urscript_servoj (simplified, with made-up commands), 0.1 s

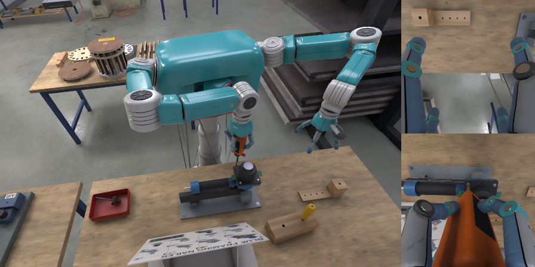R joints 100 24 -77 100 101 -85 55, 347 26 350, 0 0 -100, 76 66 0, 35, tips 0 -23 122, 24 0 122, 0 25 122, -24 0 122. L joints 81 83 -78 121 -82 81 5, 382 327 322, 0 0 -100, 63 -77 0, 126, tips 0 73 123, 73 0 123, 0 -73 123, -73 0 123. Torso joints 581. Base. Camera 822 -202 962, -67 13 -73, 23 97 -5
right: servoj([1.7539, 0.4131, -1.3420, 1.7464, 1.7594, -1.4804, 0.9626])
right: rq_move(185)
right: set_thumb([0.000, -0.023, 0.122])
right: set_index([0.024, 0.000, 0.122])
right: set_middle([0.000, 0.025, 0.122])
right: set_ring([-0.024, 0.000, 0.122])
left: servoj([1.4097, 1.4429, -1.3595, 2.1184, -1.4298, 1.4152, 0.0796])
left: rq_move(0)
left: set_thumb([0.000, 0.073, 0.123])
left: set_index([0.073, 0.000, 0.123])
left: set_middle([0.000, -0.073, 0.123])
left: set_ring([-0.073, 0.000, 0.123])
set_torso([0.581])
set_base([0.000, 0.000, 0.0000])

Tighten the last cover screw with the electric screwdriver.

right: servoj([1.7440, 0.4096, -1.3519, 1.7482, 1.7513, -1.4733, 0.9639])
right: rq_move(215)
right: set_thumb([0.000, 0.007, 0.101])
right: set_index([-0.019, -0.004, 0.087])
right: set_middle([0.001, -0.016, 0.091])
right: set_ring([0.017, -0.004, 0.091])
left: servoj([1.4102, 1.4418, -1.3595, 2.1155, -1.4291, 1.4159, 0.0779])
set_base([0.000, 0.000, 0.0002])
